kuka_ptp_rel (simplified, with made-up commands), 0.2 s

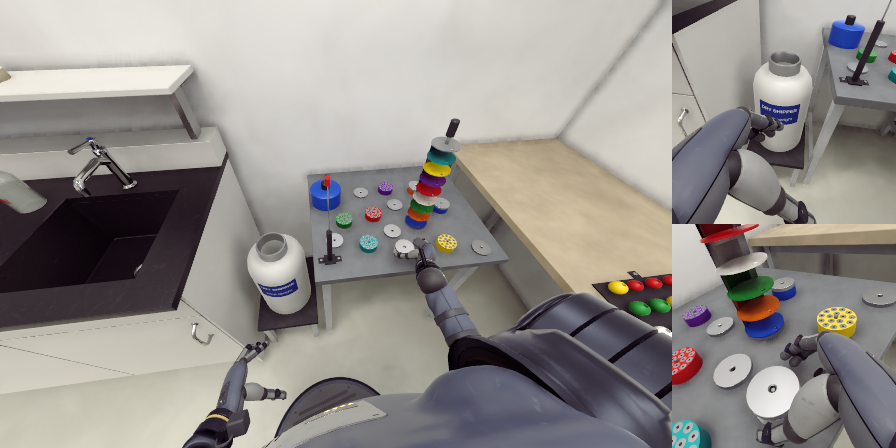R joints -20 13 14 106 -17 -39 103, 458 -430 478, 73 15 -67, 20 -98 0, 80, tips 15 -1 125, 24 95 125, 6 95 126, -10 40 66, -21 39 60. L joints -44 25 -21 134 -1 -33 59, 262 80 510, 11 -63 -77, -98 -18 0, 96, tips 15 12 123, 21 -106 124, 4 -106 125, -13 -107 122, -28 -104 102. Torso joints 726. Base. Head -21 49. Camera 123 -28 1135, 61 -24 -75, -36 -93 0

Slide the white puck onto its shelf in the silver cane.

R: PTP_REL {A1 1.05, A2 -0.89, A3 -0.07, A4 -2.48, A5 -1.16, A6 1.75, A7 0.19}
L: PTP_REL {A1 -0.02, A2 -0.05, A3 -0.02, A4 0.01, A5 -0.06, A6 -0.01, A7 -0.02}
